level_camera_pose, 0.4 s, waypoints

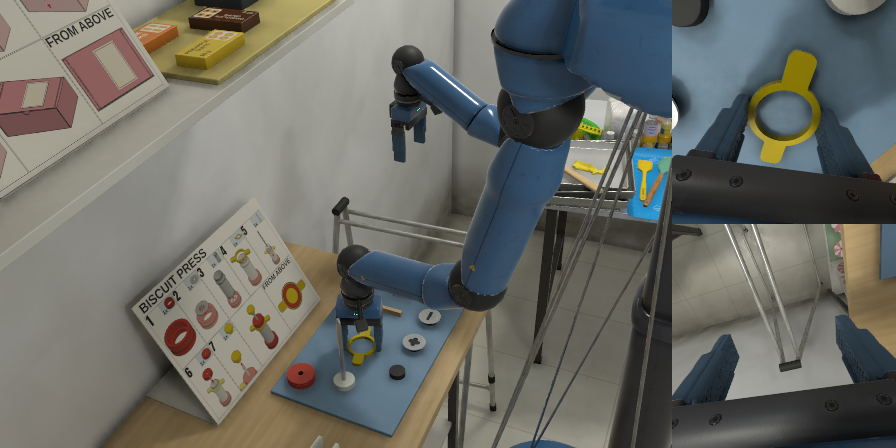R 112 896 1599, 0 100 0, -53 0 -85, 94. L -33 1143 1179, 0 100 0, -99 0 13, 64. Base. Camera 1165, -4 57 82, 100 8 0
R528724650500600500447500415094 L492786545500600500401500513064 B500500500

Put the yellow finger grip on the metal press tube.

L492755549500600500401500513057
